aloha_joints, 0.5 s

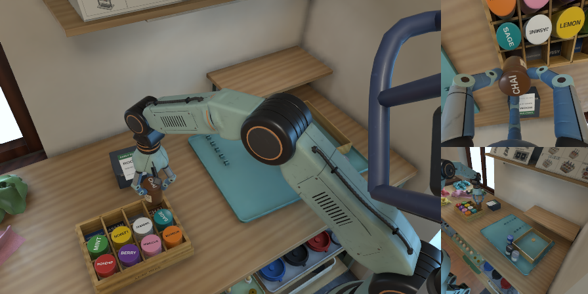R joints -15 47 67 -1 61 -22, 606 165 159, 0 1 -100, 79 61 1, 46, tips 0 -30 146, 27 16 146, -28 16 146. Torso joints 311. Base. Camera 15 490 974, 50 -50 -71, -66 -75 5
[-0.262, 0.813, 1.175, -0.018, 1.064, -0.384, 0.32, 0.000, -0.030, 0.146, 0.027, 0.016, 0.146, -0.028, 0.016, 0.146, 0.311, 0.000, 0.000, 0.000]

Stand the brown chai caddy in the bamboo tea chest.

[-0.261, 0.848, 1.204, -0.018, 1.000, -0.384, 0.22, 0.000, 0.000, 0.131, -0.010, -0.006, 0.122, 0.009, -0.005, 0.123, 0.311, 0.000, 0.000, 0.000]
